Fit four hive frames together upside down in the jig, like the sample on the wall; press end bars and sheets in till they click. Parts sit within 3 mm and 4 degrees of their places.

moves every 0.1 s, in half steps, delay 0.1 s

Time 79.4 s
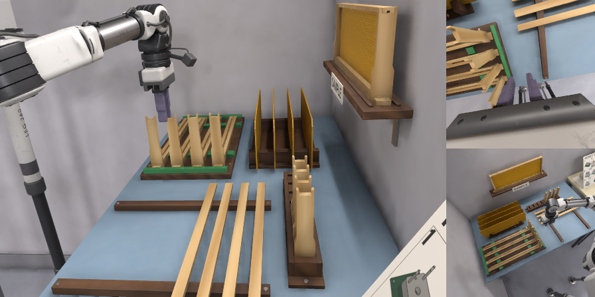C521 R461566470500600500488500401025e415520394

R550500408498502499500
R549500406
R549500406
R549500409e483502492
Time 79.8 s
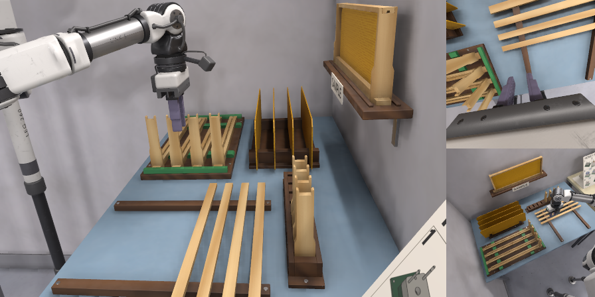C521 R472566450500600500487500401025e407523389

R548500411e486496495
R545500414
R538500431
R526500452
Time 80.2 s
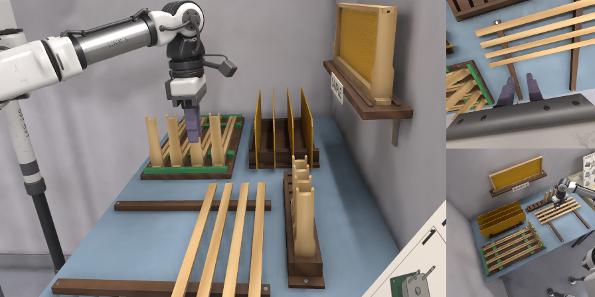C521 R483566430500600500487500401025e404524388

R513500477
R505500494
hold
hold
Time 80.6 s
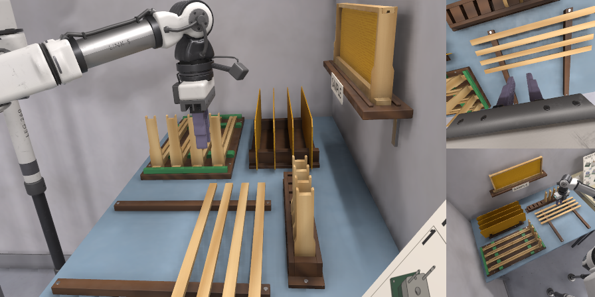C521 R487566424500600500487500401025e405524388

hold
B508500500
B522500500
B538500501
R506506499 B549500501
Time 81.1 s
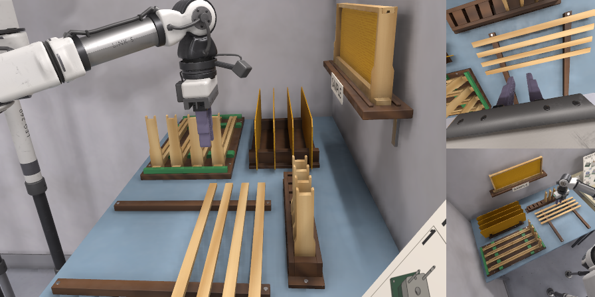C521 R490565423501600500487500401025e409524388

B555500501
B555500500
B550500500
B540500501
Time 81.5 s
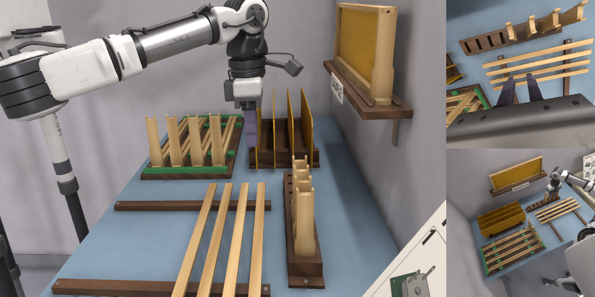C521 R513566421500600500488500401025e432524385

B525500501
B510500500
hold
hold
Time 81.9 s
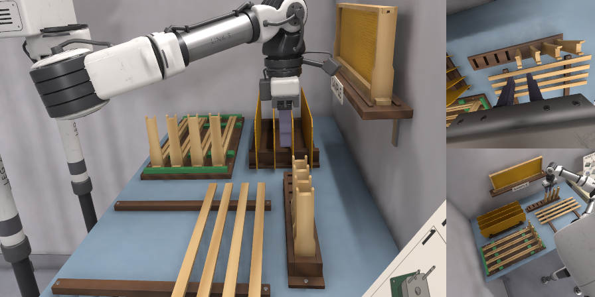C521 R526566420500600500488500401025e444524384

hold
hold
hold
hold
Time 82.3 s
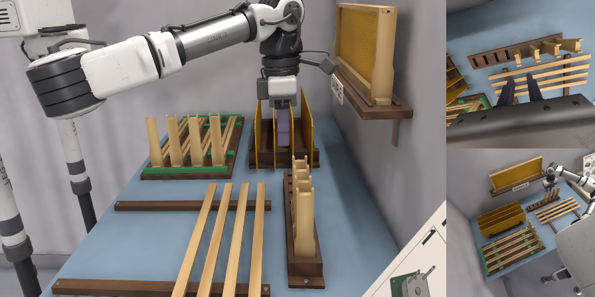C521 R525566420500600500488500401025e443524384

R520508497
R538518493502500501500
R536538495
R522556497
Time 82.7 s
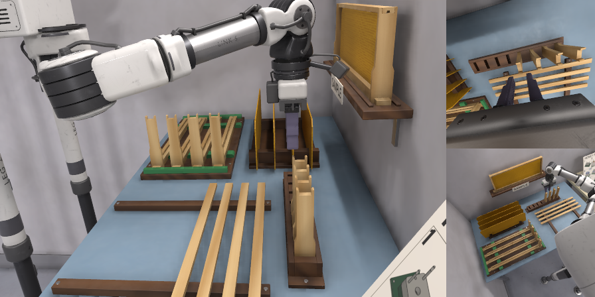C521 R530569419500600501488501401025e447525385

R510566497e503528500
R504570498
R500570500
R500568500
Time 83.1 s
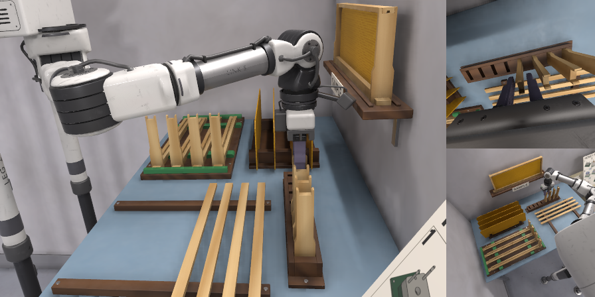C521 R533583419499600501488501401025e449532386

R500554500
R500536500
R498518499
Re498494499
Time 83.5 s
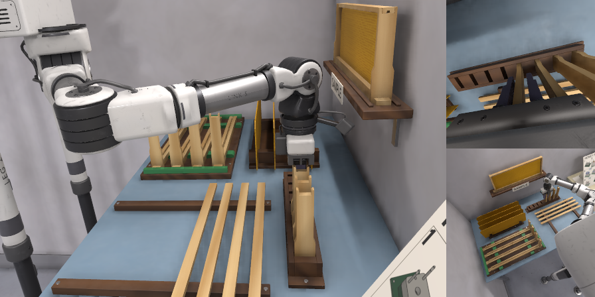C521 R533594418500600501488501401025e448539385

hold
R500498500500500500475
hold
hold
hold
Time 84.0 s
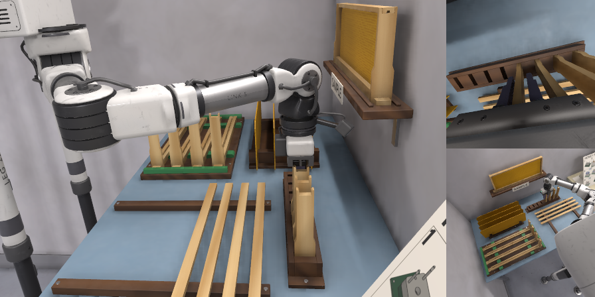C521 R532594418500600501488501401025e448538385

hold
hold
hold
hold
R500496500
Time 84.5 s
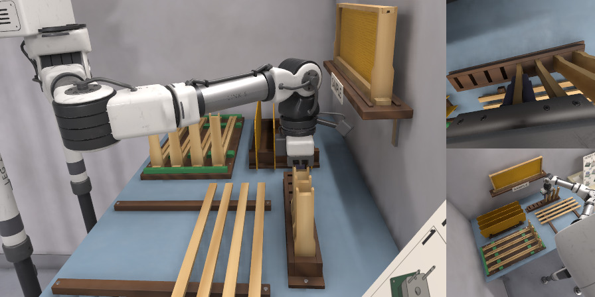C521 R532594418500600501488501401009e448538385

R500472500
R500444503
R499424504
R498418513e509458504
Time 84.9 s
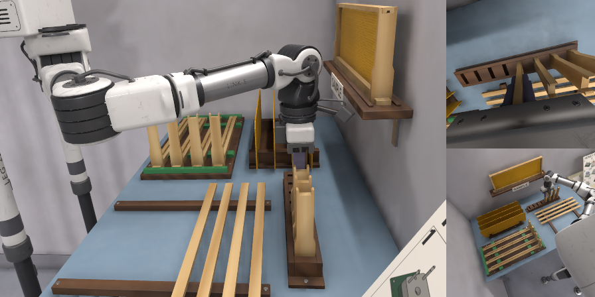C521 R532585419500600501488501401009e448535385

R494424544e516456509
R490436576e520464513
R486448595e527470518
R484454601e531470521
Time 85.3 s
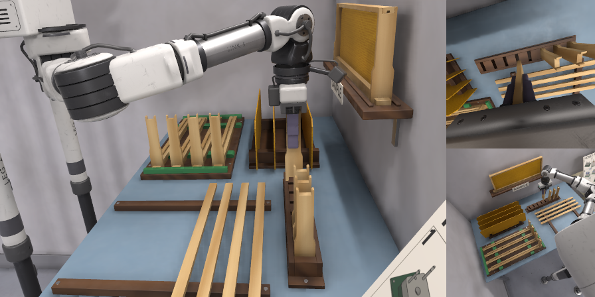C521 R531570430500600500488500401009e451527387

R484458603502500501500e538476526
R485460602e541474532
R485460602e537456533
R485458602e534440538
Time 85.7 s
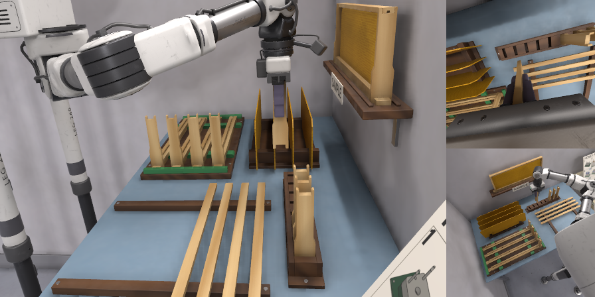C521 R527561452499600500488500401009e459520393

R484458603e539444547
R484460603e542462550
R484464603e544470554
R484472603e546476558
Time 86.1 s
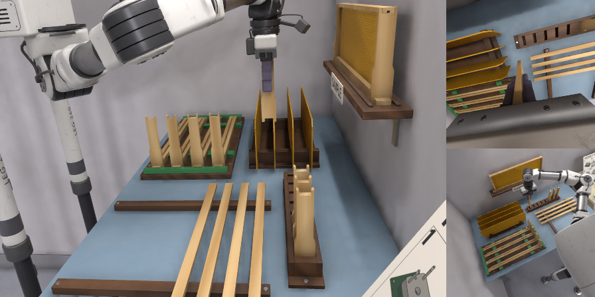C521 R523552475499600500488500401009e468509403

R484484606e547480564
R485494609e546484568
R484500611e550500573
R482500609
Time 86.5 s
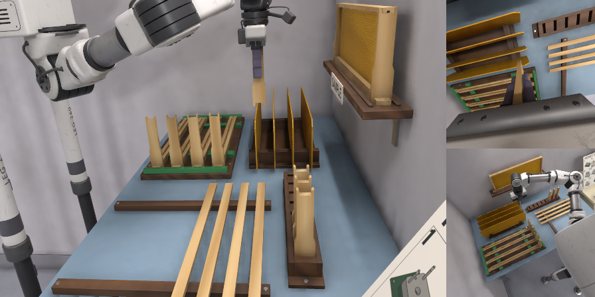C521 R519549499499600500488500401009e478504417

R482502609
R482500609
R484500611e532490590
R484502611e527490593
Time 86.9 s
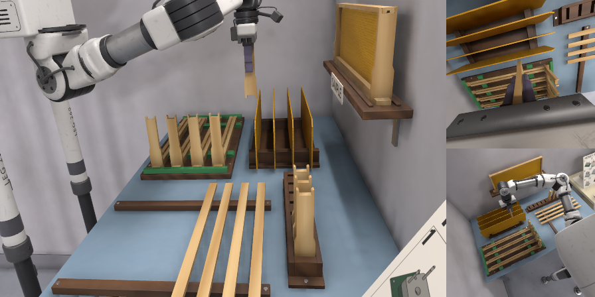C521 R515549523499600500488499401009e488504435

R483510608e523498593
R483518605500500500500e518504595
R484530603e516512595
R484538603e511518591
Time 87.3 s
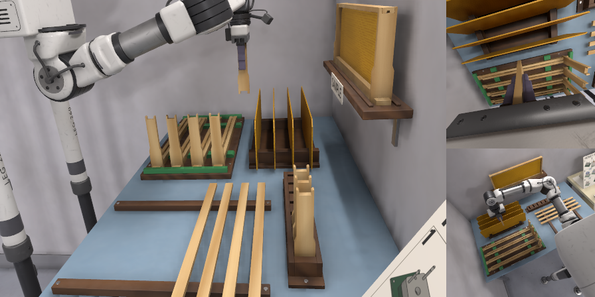C521 R511552546498600499488499401009e493504456

R485542602e507522593
R484542601e501524594
R484542601e496528595
R485542602e488526599
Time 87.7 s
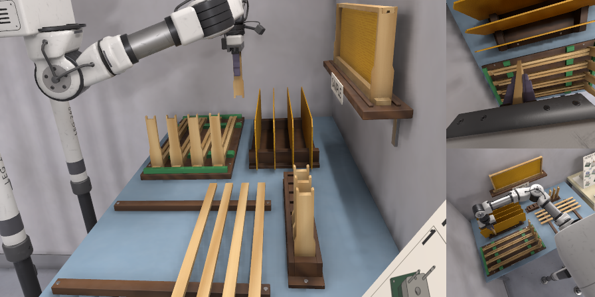C521 R508561569498600499488499401009e494508477

R486542600e482530599
R485542599e475530599
R485544599e466530600
R487542593e461534594
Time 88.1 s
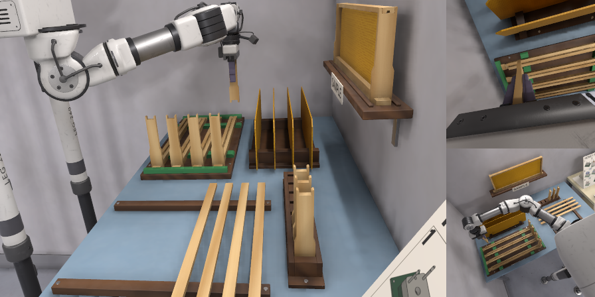C521 R504570591498600499487499401009e490515499

R491542568e468532569
R496540542e478526541
R499524517e491512518
hold
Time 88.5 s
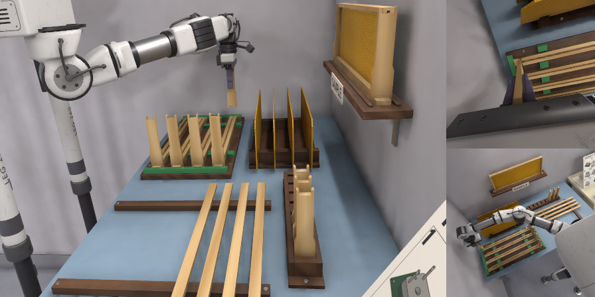C521 R502579604498600499488499401009e483521515

R501500498
hold
R500502500
R503518500
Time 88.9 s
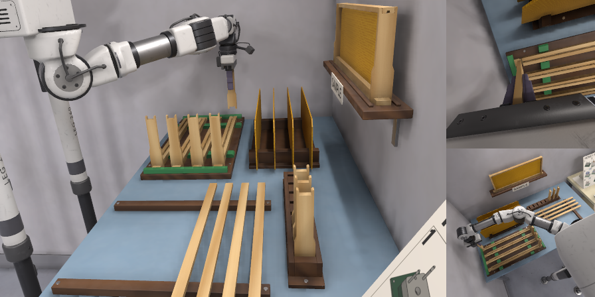C521 R502579604498600499487499401009e483522516

R503534500
R501538498
R501534498
R501524496
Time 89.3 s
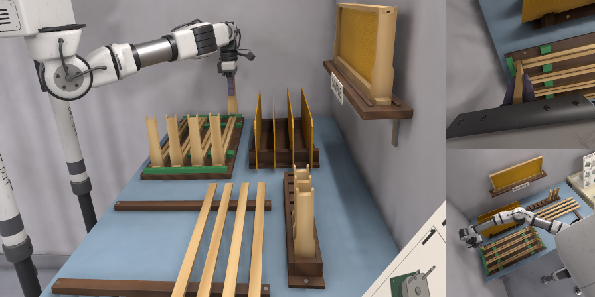C521 R502586604498600499487499401009e483525516

R499514494
R498510496
R498514499
R500518500
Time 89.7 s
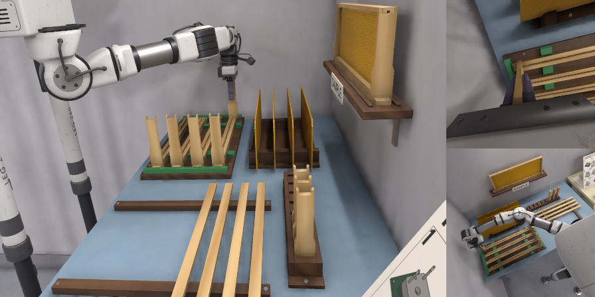C521 R502589603498600500487499401009e484527515

R502522501
R500526503
R500538503e498508503
R502538501e500510500
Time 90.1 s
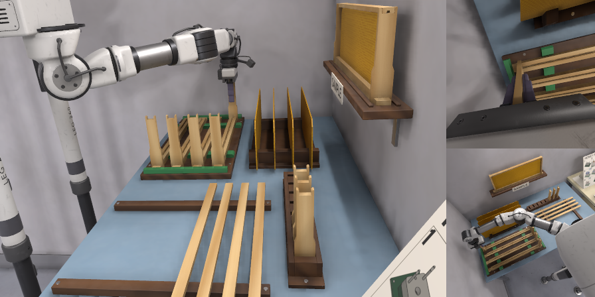C521 R502591603499600500487499401009e484528515

hold
hold
hold
R502520501
R502506501500498500516
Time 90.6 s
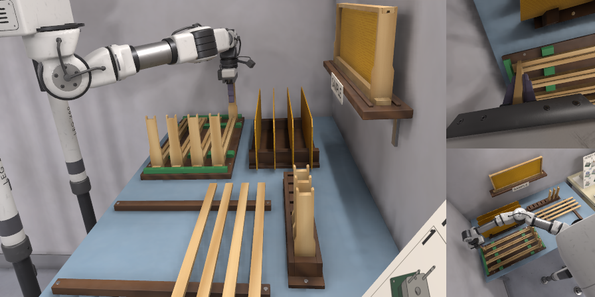C521 R502592603499600500487499401009e484528515

R502504501
hold
hold
hold
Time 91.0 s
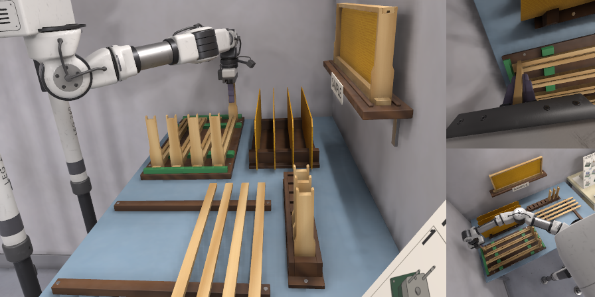C521 R502592603499600500488499401009e484528515

hold
R500496500
R500472500
R500446500
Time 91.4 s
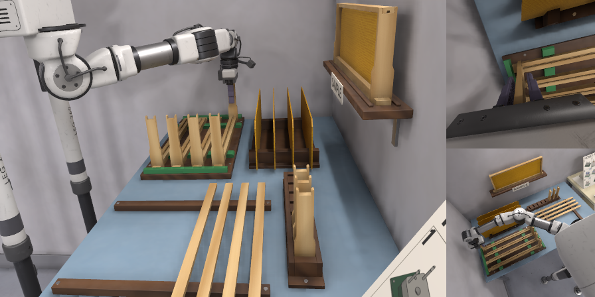C521 R502592603499600500488499401025e484528515

R500428500
R498420499e493456502
R501418488e498452493
R503424472500502500500e508458473
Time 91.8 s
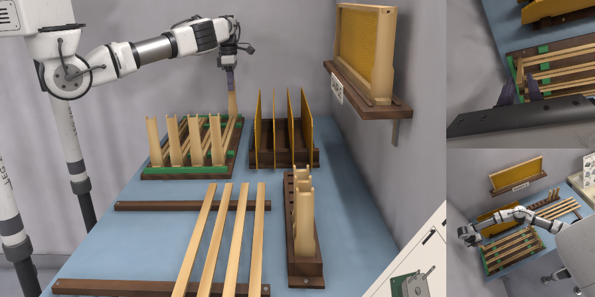C521 R502577603499600500488500401025e483521515

R509452439e528468436
R515480408e544478403
R517498392e544486390
R515502391e535490388
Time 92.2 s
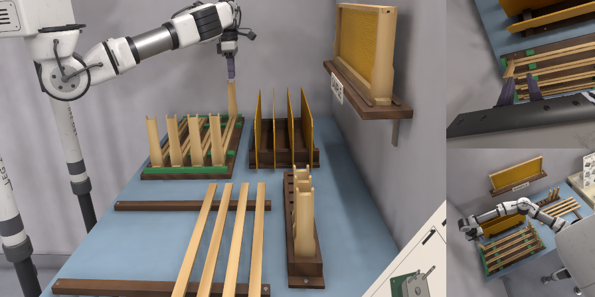C521 R504566591499600500487500401025e489513502

R512502391e526492389
R514500393e518492393
R515502391e512496396
R515502391e504496395
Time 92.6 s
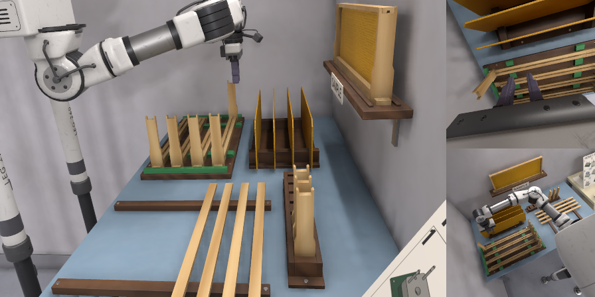C521 R507566567500600500487500401025e495511477

R515502391e498496398
R514502393e490498397
R514502393e485500401
R514500393e478500403
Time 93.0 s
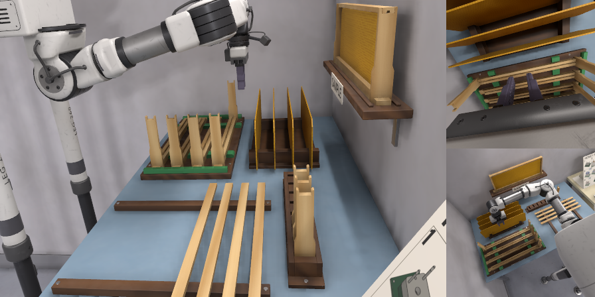C521 R511566543499600500487500401025e495510454

R514500393e473502404
R517500392e469504409
R517500392e464504412
R514502393e459506416
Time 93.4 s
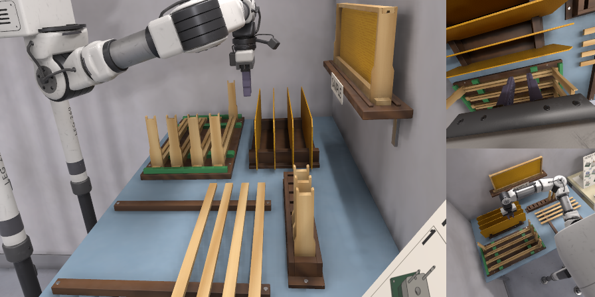C521 R514566520499600500487500401025e489511433

R514502393e455508418
R516500394e453508424
R516498394e449506428
R514500393e447508434
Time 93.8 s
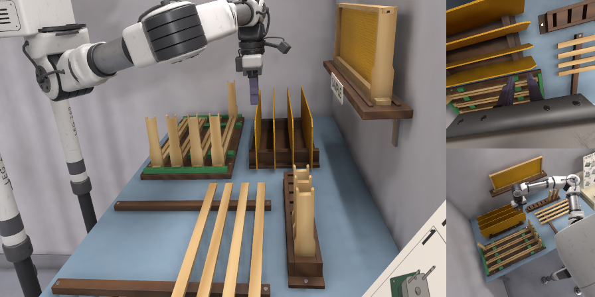C521 R518566496499600501487500401025e479512414

R514500393e446510439
R514500393e445510443
R514500393e444510448
R515500391e447512454
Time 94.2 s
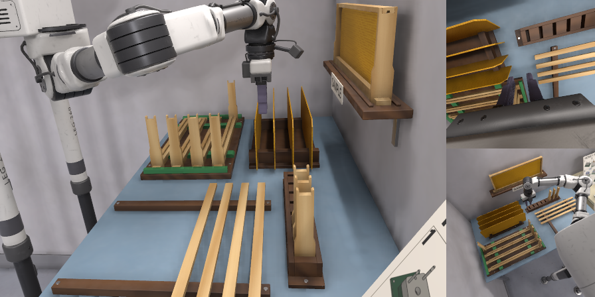C521 R521566473499600501488501401025e467514400

R516502394e449508461
R516502394e453506466
R514500393e453506469
R514500393
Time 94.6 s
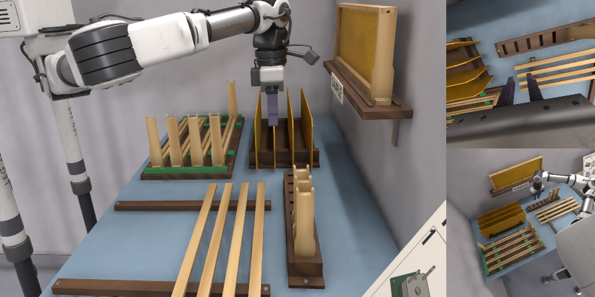C521 R525566449499600501487501401025e455517391

R514500393
R514500393e468504483
R516500394
R514502400
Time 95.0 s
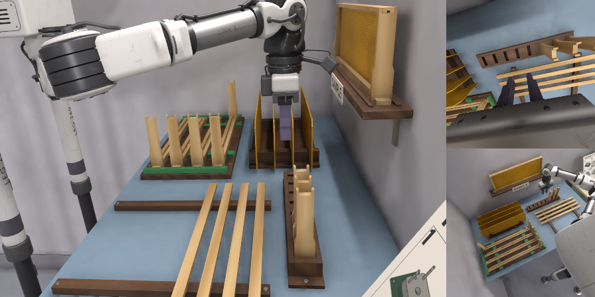C521 R528566426499600501488501401025e447519386

R511512423
R507520448
R504516475
R500506493
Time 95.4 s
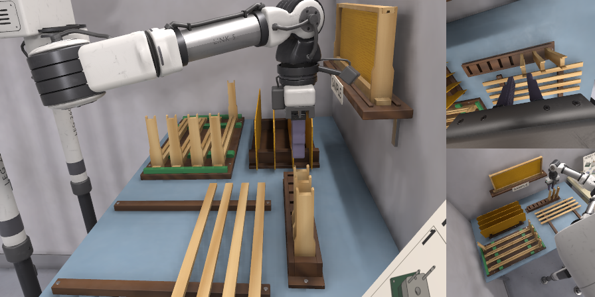C521 R531569409499600501487501401025e444521384

hold
hold
hold
hold
R502524501e503506500
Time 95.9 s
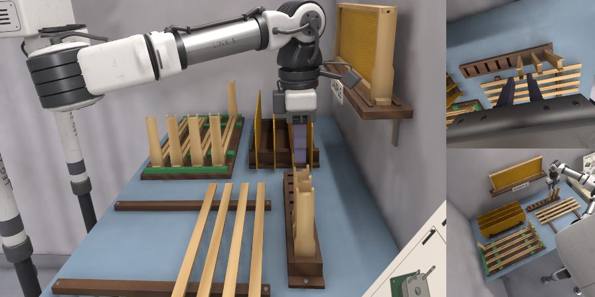C521 R531569408499600501487501401025e444522384

R504550501e501516498
R503576500e502534497
R500588500e502542497
R500578500
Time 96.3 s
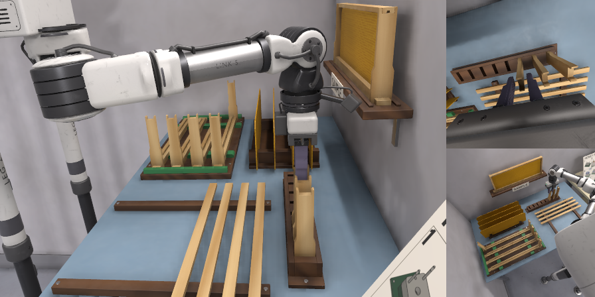C521 R531582408499600501487501401025e444526384

R500558500
R500534500
R500520500
R500508500
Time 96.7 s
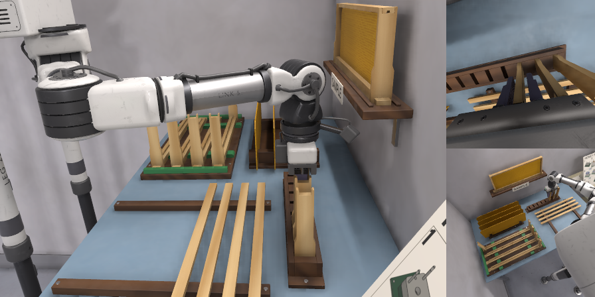C521 R531593408499600501487501401025e444533383

hold
R500500500
R500500500499500502475
hold
hold
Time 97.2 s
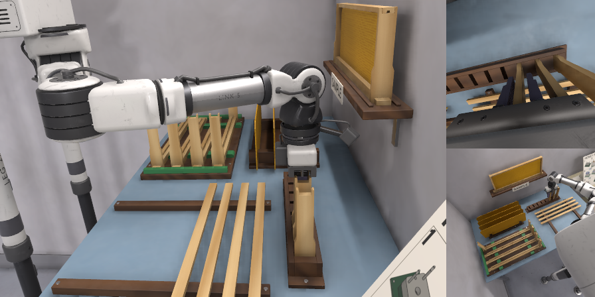C521 R531594408499600501487501401025e444533383

hold
hold
hold
R500496500
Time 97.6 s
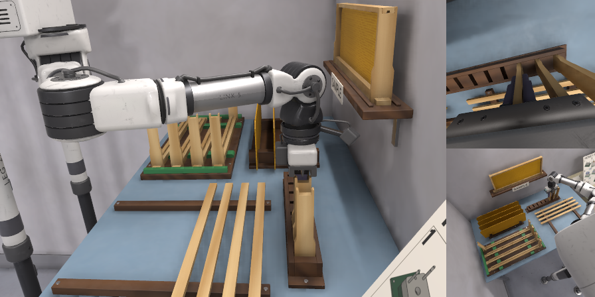C521 R531594408499600500487500401009e444533383

R500472500
R500446500
R500424503e499460502
R498416513e502454504
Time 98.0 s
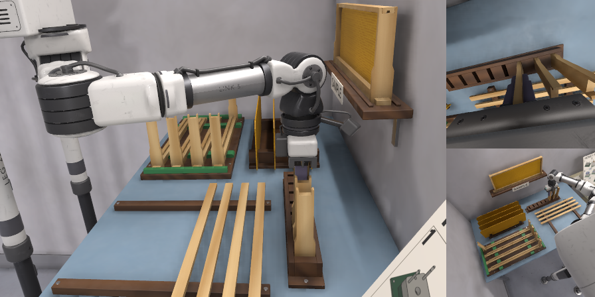C521 R531588408499600500487500401009e444531383

R492426544e505458506
R485442576e507466508
R480454595e513472510
R478462601e520478513
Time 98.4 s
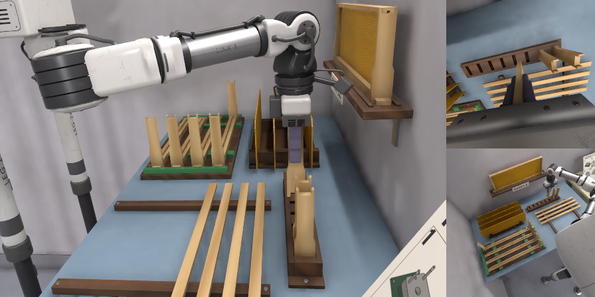C521 R529572417499600500487500401009e445522385

R478464604e523478515
R478466604503500500500e528478519
R478466604e530472523
R477466603
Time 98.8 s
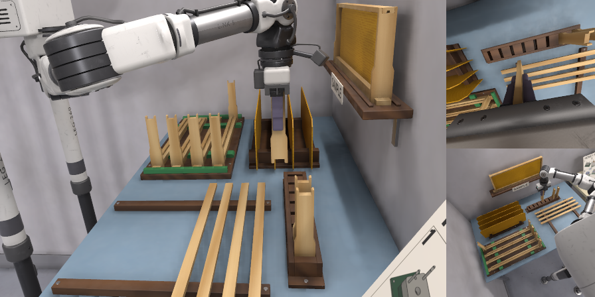C521 R524564439499600500487500401009e450516388

R478464604
R480464603e544470538
R478466601e543466543
R477466603e545468547
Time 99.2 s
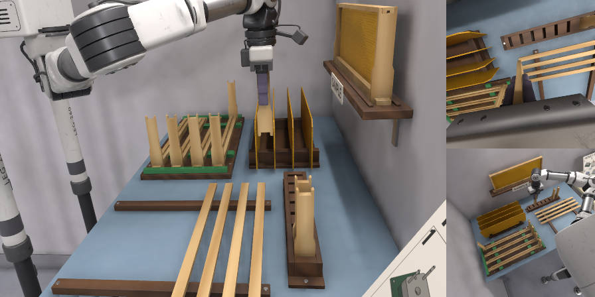C521 R519556462499600500487500401009e459510395

R478470604e547470554
R477476606e548472559
R477486606e550478563
R478494609e549482568
